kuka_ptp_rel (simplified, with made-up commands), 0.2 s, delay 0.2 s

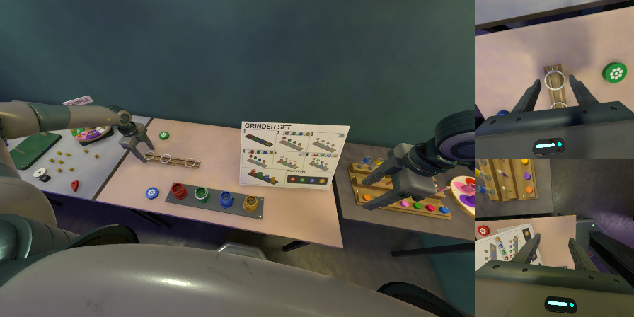R joints 93 75 -94 141 -91 88 -12, 383 -351 1052, 0 0 -100, -98 21 0, 74. L joints 86 67 -121 84 -88 55 -73, 538 574 834, 0 0 -100, 100 -1 0, 74. Torso joints 801. Base. Head 10 55. Camera 125 13 1516, 56 10 -82, 17 -98 0

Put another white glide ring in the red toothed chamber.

; hold
